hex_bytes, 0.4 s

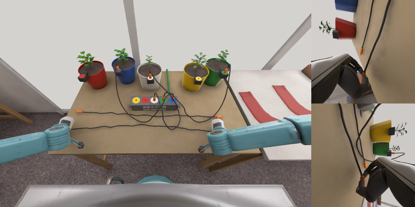R 335 562 230, 64 77 -2, 4 0 100, 3, tips 18 36 106, 18 61 108, 7 45 62. L -462 560 239, -64 77 -5, 8 0 -100, 3, tips 20 -34 106, 18 -59 108, 6 -45 62. Base. Head 0 54. Camera 592, 0 81 59, 100 0 0

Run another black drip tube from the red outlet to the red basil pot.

7AD5AB793800800800FFF80D84F7CE8177BB7D6800800800797A49794800800800FFF80E7B17D88138407DA800800800800800800800800
